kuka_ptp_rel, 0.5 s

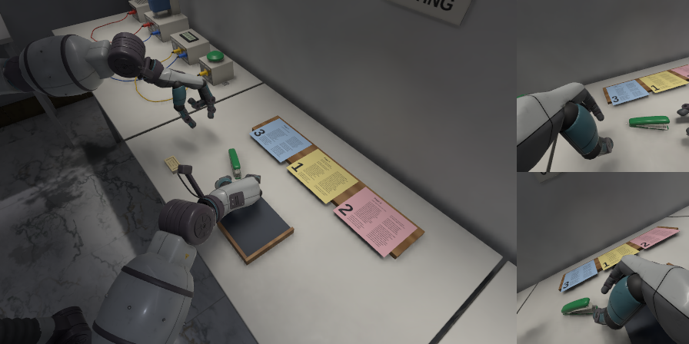R joints 18 13 -28 112 -6 -47 88, 647 28 828, 40 71 -58, 86 -51 -3, 21, tips 22 29 153, 22 86 155, 8 54 93. L joints 36 51 -28 112 43 -57 46, 671 253 887, 4 -34 -94, -100 -4 -3, 25, tips 22 -27 153, 22 -89 154, 8 -55 93. Torso joints 514. Base. Camera 366 -424 1453, 41 53 -75, 79 -61 0

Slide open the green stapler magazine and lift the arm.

R: PTP_REL {A1 3.95, A2 -0.79, A3 -4.68, A4 -5.47, A5 -3.83, A6 1.25, A7 5.61}
R: GRIP(21.1)
L: PTP_REL {A1 -0.06, A2 -0.01, A3 -0.02, A4 -0.02, A5 -0.04, A6 0.03, A7 0.01}
L: GRIP(25.6)
